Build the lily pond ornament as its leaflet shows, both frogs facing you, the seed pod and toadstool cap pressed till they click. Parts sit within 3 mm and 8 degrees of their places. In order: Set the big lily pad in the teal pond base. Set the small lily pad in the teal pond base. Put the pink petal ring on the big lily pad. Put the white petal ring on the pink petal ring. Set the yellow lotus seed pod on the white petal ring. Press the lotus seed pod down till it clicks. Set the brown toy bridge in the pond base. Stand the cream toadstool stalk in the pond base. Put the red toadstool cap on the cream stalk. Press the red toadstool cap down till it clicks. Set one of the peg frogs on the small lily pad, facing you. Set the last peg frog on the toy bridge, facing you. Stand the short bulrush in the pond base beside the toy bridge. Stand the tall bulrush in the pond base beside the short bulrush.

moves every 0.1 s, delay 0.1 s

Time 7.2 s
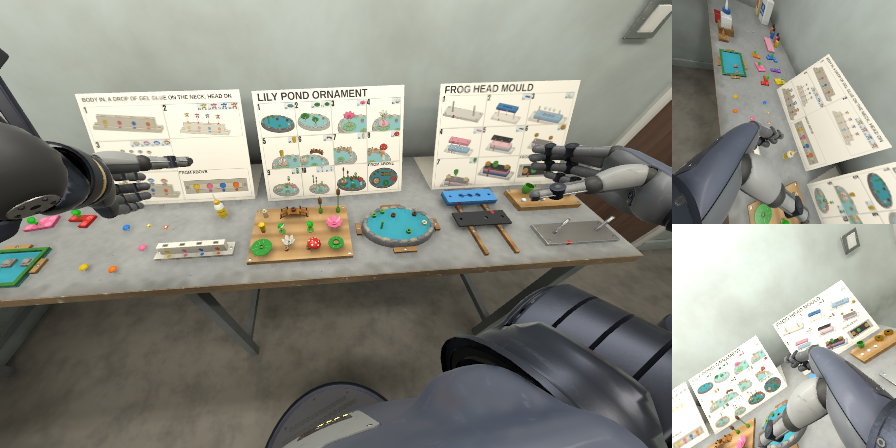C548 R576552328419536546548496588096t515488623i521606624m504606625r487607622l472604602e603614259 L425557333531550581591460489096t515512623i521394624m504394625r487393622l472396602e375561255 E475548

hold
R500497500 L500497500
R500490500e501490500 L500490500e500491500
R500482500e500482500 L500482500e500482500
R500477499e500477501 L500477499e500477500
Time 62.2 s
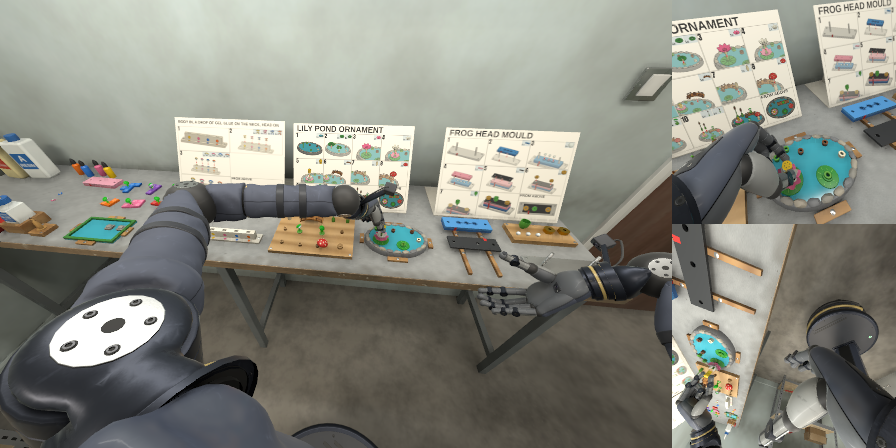C542 R584605327408504538500599489096t515488623i521606624m504606625r487607622l472604602e613595234 L533618382550586495489500401004t515466624i516440625m507455563r490457556l478459551e427570344 E535542

hold
hold
L500501500
hold
L500501499500500499500
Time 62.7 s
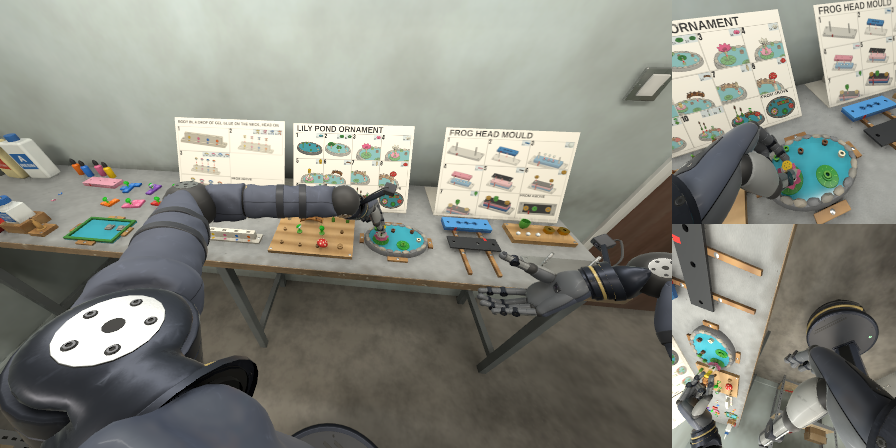C542 R584605327408504538500599489096t515488623i521606624m504606625r487607622l472604602e613595234 L533618382550586495489500401004t515466624i516440625m507455563r490457556l478459551e427570344 E535542

L500502499
L499504500
L500505500
L500507500
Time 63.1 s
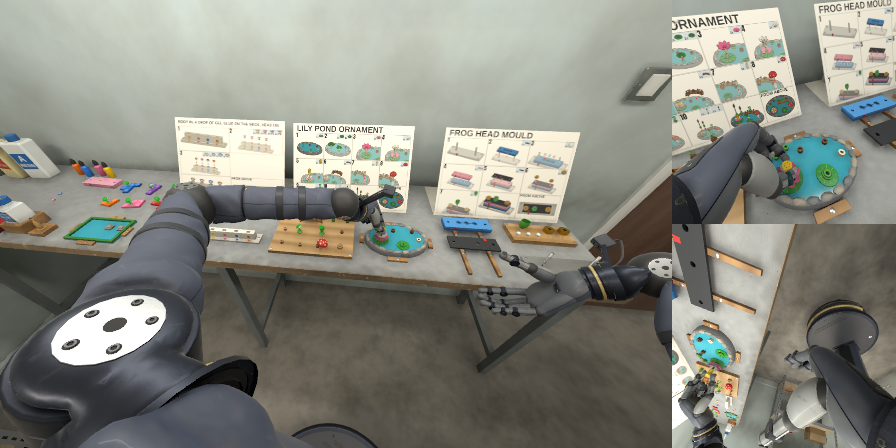C542 R584604327408504538500599489096t515488623i521606624m504606625r487607622l472604602e613595234 L533620382551586495489501401004t515466624i516440625m507455563r490457556l478459551e426571344 E535542

L500507500
L500505500
hold
hold
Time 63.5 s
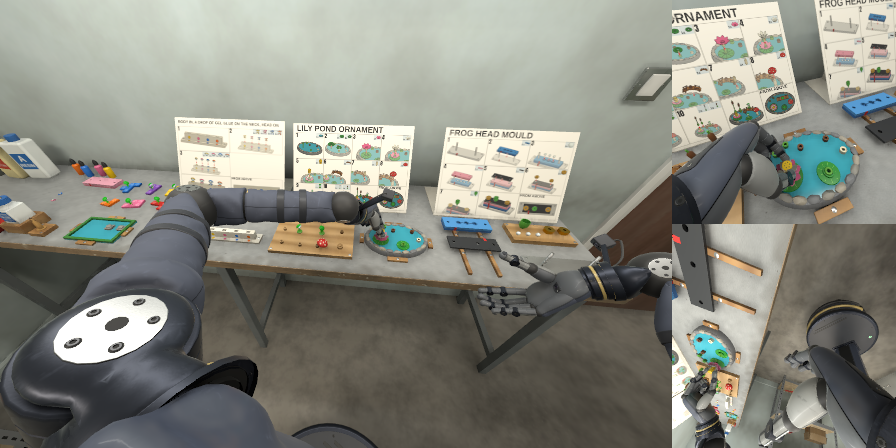C542 R584605327408504538500599489096t515488623i521606624m504606625r487607622l472604602e613595234 L533622382551586495489500401004t515466624i516440625m507455563r490457556l478459551e427572344 E535542

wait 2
Lt501496499i501504499
Lt501500500i500501500
Lt500502500i500498500
Lt500503500i500497500
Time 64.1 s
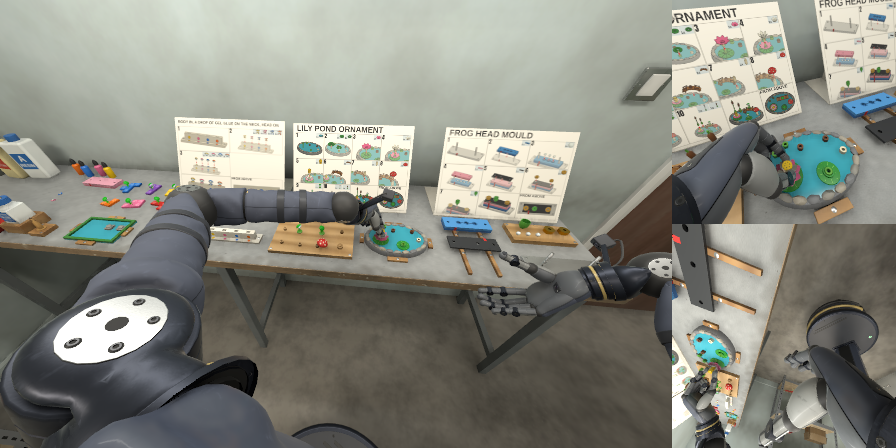C542 R584605327408504538500599489096t515488623i521606624m504606625r487607622l472604602e613595234 L533622382551586495489501401005t515467624i516439625m507455563r490457556l478459551e427572344 E535542

Lt500503500i500496500
Lm500500501r500501501l500500501
Lt500502500m500501505r500502504l500500503
Lt500502500i500499500m500501504l500501503
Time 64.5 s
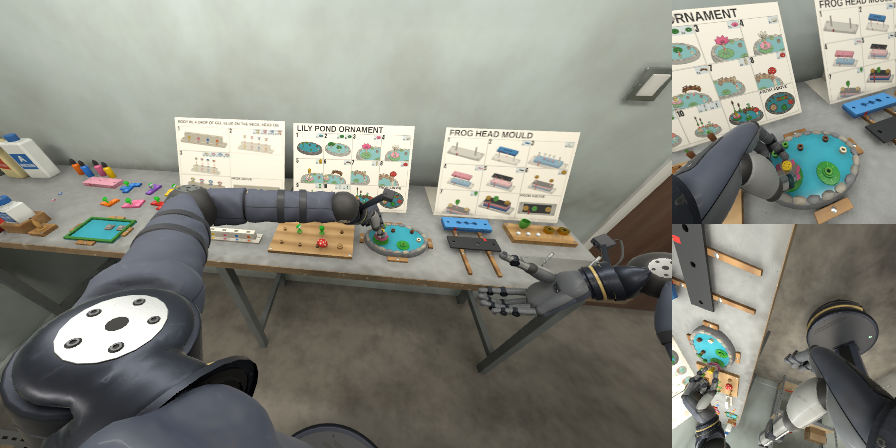C542 R584605327408504538500599489096t515488623i521606624m504606625r487607622l472604602e613595234 L533622382551586495489501401010t515470624i516435625m507455563r490458556l478459552e427572344 E535542

Lm500501507r500501506l501502505
Li499499500m499500504l500501503
L500496500m499499504r500500504l500500503
L500491499m500500502r500500502l500500502
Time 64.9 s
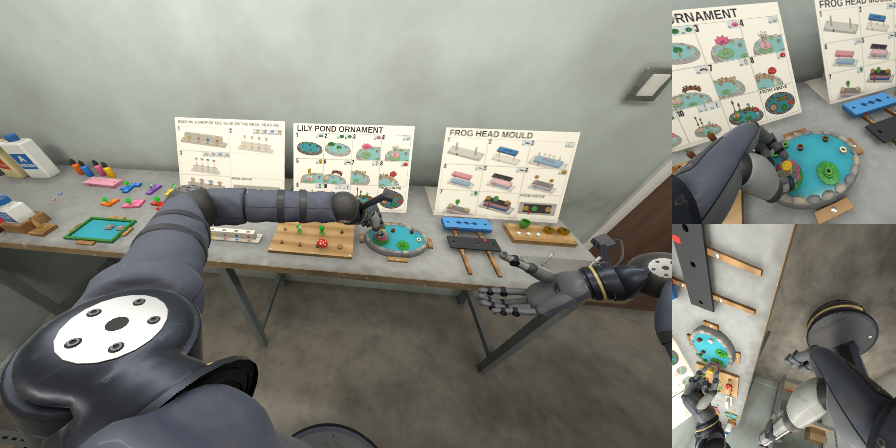C542 R584605327408504538500599489096t515488623i521606624m504606625r487607622l472604602e613595234 L533622382551586495489500401012t515472624i515434625m506456570r490459563l478460557e427572344 E535542

L500489501500500501500m500500502r500500502
L500492503499500504500m500500502l501500501
L501495504499500506500m500500502r500500501l501500501
L502497504499500507500m500500502r500501501
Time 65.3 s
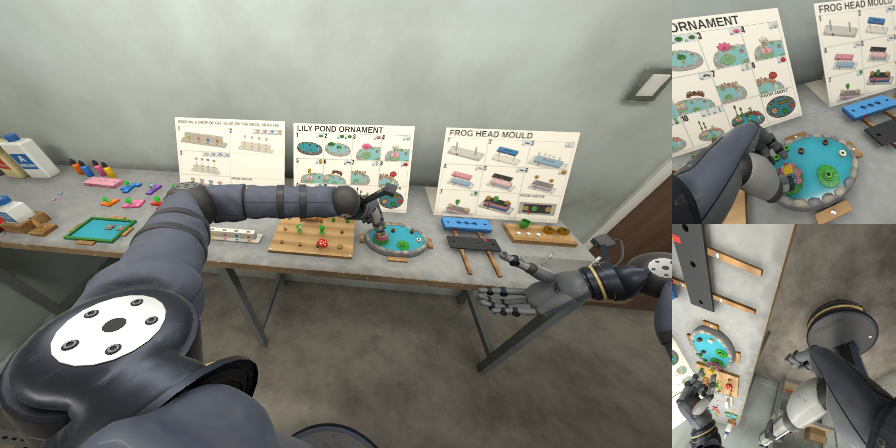C542 R584604327408504538500599489096t515488623i521606624m504606625r487607622l472604602e613595234 L533618382548588494489499401012t515472624i515433625m506456573r490459565l478460559e428570345 E535542

L502499505500500508500
L502499505500500509500
L502499505499500509500e513493505
L502498505499501508500e514492505
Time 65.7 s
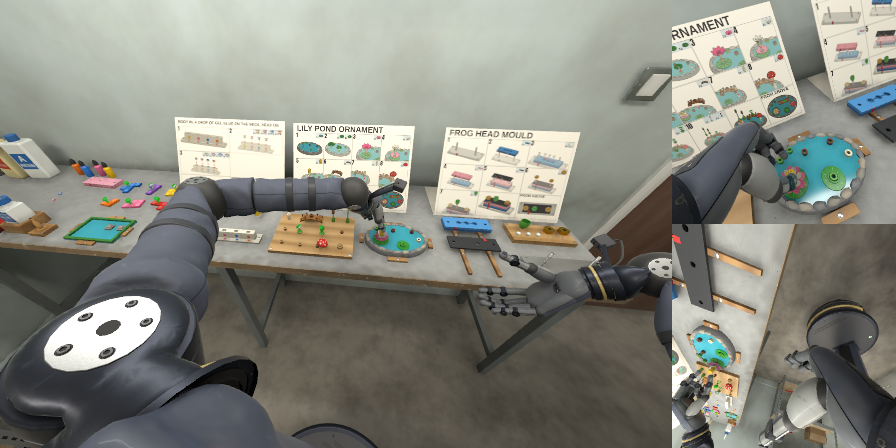C542 R584605327408504538500599489096t515488623i521606624m504606625r487607622l472604602e613595234 L533617384537593494489497401012t515472624i515434625m506457574r490460566l479460559e434567347 E535542

L502499505500501508500e512494504
L502500503500500508500
L501501502500500506500
L501503502500500504500
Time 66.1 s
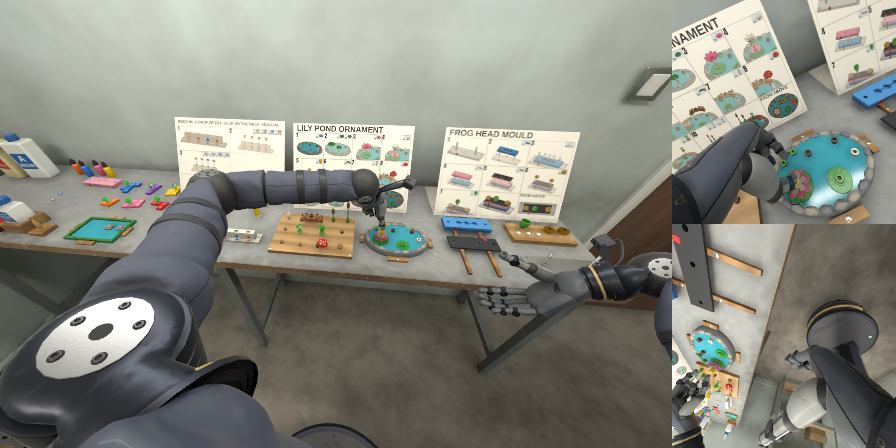C542 R584604327408504538500599489096t515488623i521606624m504606625r487607622l472604602e613595234 L534617386526596492489495401012t515472624i515434625m506457574r490460566l479460559e439565348 E535542

L500505503
L500507501
L500508500
L500511500
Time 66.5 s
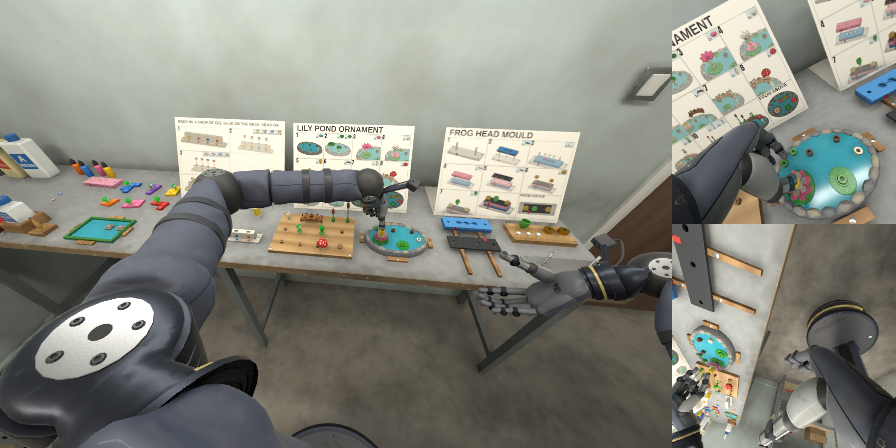C541 R584604327408504538500599489096t515488623i521606624m504606625r487607622l472604602e613595235 L534619387524597493489495401012t515472624i515434625m506457574r490460566l479460559e440566349 E535542

L500512500t500501501
L500512500
L499510501t500502501
L499506500t500502501
